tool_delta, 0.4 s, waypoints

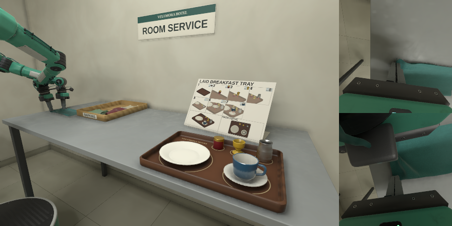R -901 314 1307, 11 99 12, 86 -4 -51, 0. L -851 321 1389, 2 100 -7, 86 -5 -50, 2. Base. Camera 335, 0 25 97, 100 0 0

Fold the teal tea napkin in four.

R504504491500500501501 L499503494500500500499 B500500500
